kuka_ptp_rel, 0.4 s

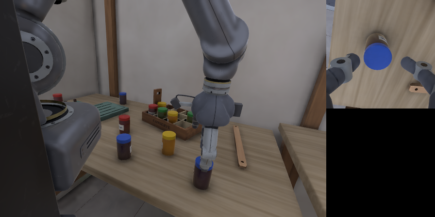R joints 42 21 -42 134 24 38 -105, 144 -375 110, 7 -2 -100, 96 -26 7, 63, tips 0 -44 176, 30 125 157, 0 42 178, -30 125 157. Torso joints 761. Base. Camera -227 -222 364, 94 -8 -33, -7 -100 5

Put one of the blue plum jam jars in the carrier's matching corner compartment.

PTP_REL {A1 3.95, A2 2.88, A3 3.56, A4 0.23, A5 5.23, A6 -2.88, A7 -3.92}
GRIP(53.2)
SET_thumb({thumb_x 0.0, thumb_y 5.4, thumb_z 0.0})
SET_middle({middle_x 0.0, middle_y -5.8, middle_z 0.0})
